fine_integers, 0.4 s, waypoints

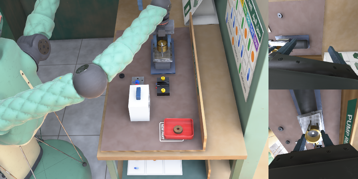R 675 423 145, 0 0 -100, 97 26 0, 51. L 533 619 238, 0 0 -100, 0 100 0, 110. Camera 1005 -724 1125, -27 62 -73, 95 31 -9
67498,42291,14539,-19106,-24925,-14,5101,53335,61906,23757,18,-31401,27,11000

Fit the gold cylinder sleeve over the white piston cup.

67465,42295,13126,-19105,-24934,-7,4125,53338,61904,23749,17,-31409,13,11000
